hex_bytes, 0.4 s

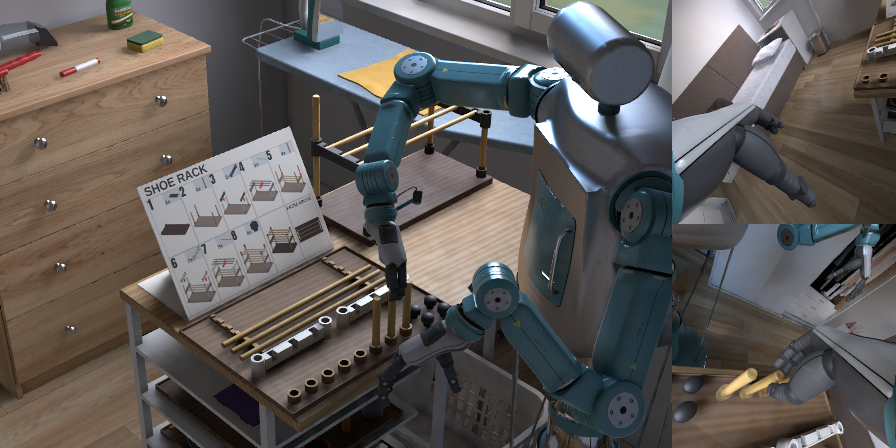R 115 1224 1759, 0 100 -1, 16 -1 -99, 25, tips 15 27 124, 24 66 126, 7 67 126. L 137 1128 1335, 0 100 0, 98 0 17, 96, tips 15 12 123, 21 -106 124, 4 -106 125. Base. Camera 1362, 0 52 85, 100 0 0

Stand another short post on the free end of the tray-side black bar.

7FD7FC874800800800E5E8028358008007BC7FE8007A8801800800800800800800000800800800800800800800800800800800800
